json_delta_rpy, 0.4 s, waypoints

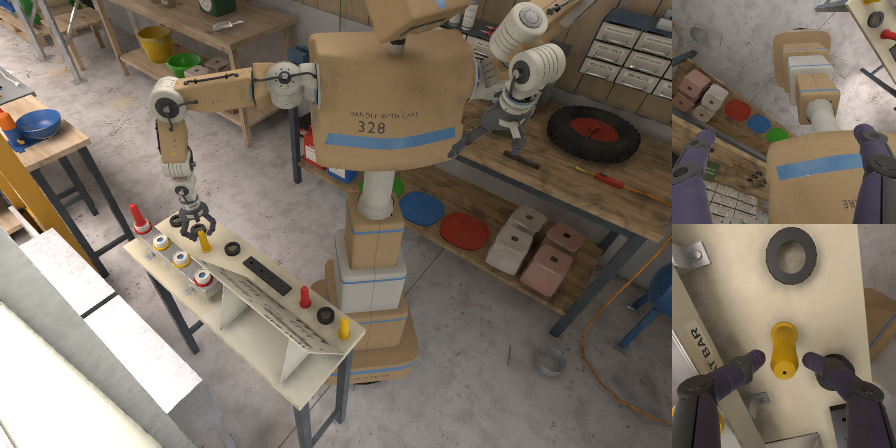R 33 -608 925, 0 0 -100, -43 90 0, 34, tips 0 -26 146, 0 25 146. L 291 154 1422, -27 1 -96, 0 -100 -1, 126, tips 0 75 146, 0 -74 147. Base. Camera 976 -274 1962, -67 9 -73, 11 99 2

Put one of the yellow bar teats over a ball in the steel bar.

{"right": {"position": {"x": -0.1, "y": 0.8, "z": -7.7}, "rotation": {"roll": -0.2, "pitch": 0.0, "yaw": 0.0}, "thumb": {"thumb_x": 0.0, "thumb_y": 0.4, "thumb_z": 0.0}, "index": {"index_x": 0.0, "index_y": 0.1, "index_z": -0.1}}, "left": {"position": {"x": -0.6, "y": 0.6, "z": 0.1}}, "base": {"forward": 0.1, "left": 0.0, "turn_left": 0.0}}
